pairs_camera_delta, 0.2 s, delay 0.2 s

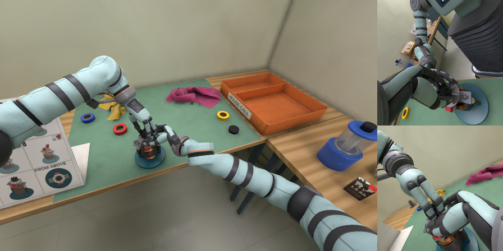R -138 36 528, -97 17 17, 1 -69 73, 28, tips 12 11 104, 13 66 106, 5 37 61. L -144 23 516, -1 72 69, -89 -33 33, 25, tips 12 -19 104, 20 -56 105, 5 -56 106. Base. Camera 507, 2 -73 -69

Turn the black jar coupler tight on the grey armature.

R: position x=-1 y=+0 z=+0 rotation rx=+0.0 ry=+0.0 rz=+0.0 grip=-3 thumb thumb_x=+0 thumb_y=+2 thumb_z=+0 index index_x=+0 index_y=-1 index_z=+0 middle middle_x=+0 middle_y=+0 middle_z=+0 | L: position x=+0 y=-1 z=+0 rotation rx=-0.4 ry=+0.0 rz=+0.3 grip=+3 thumb thumb_x=+0 thumb_y=+2 thumb_z=+0 index index_x=+0 index_y=-2 index_z=+1 middle middle_x=+0 middle_y=-2 middle_z=+0 | base forward=+0 left=+0 turn_left=+0.0
